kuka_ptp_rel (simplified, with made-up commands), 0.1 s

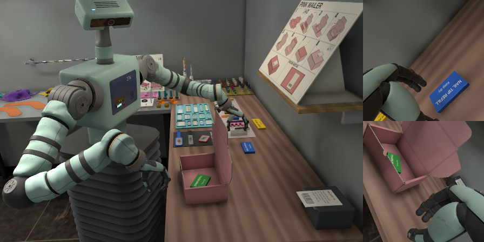R joints 0 56 6 135 97 -92 20, 338 -277 149, 0 0 -100, 71 70 0, 22, tips 12 22 104, 18 57 106, 3 56 105. L joints 26 56 -28 118 60 -104 98, 468 307 100, 0 0 -100, -93 -37 0, 62, tips 12 -2 105, 18 -77 106, 4 -77 105. Torso joints 296. Base. Camera 712 -929 688, -36 85 -40, 93 37 -6

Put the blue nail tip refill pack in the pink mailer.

R: PTP_REL {A1 0.13, A2 -0.01, A3 -0.11, A4 -0.13, A5 0.00, A6 -0.01, A7 -0.01}
R: GRIP(21.3)
L: PTP_REL {A1 1.07, A2 -2.08, A3 -1.41, A4 -4.89, A5 -3.20, A6 3.83, A7 -3.10}
L: GRIP(62.6)
